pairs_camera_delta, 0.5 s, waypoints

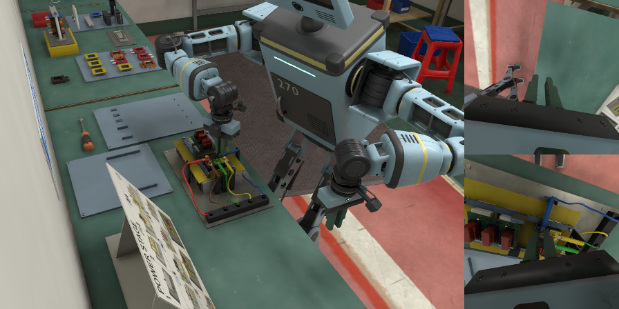R -37 -14 1353, -4 80 60, 82 37 -44, 10. L 258 175 1045, -4 79 61, -91 22 -35, 15. Base. Camera 911, 3 -79 -61

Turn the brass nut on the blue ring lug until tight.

R: position x=+0 y=+0 z=+0 rotation rx=-2.5 ry=+54.5 rz=+40.8 grip=-10 | L: position x=+0 y=+0 z=+1 rotation rx=+0.4 ry=+0.2 rz=-0.4
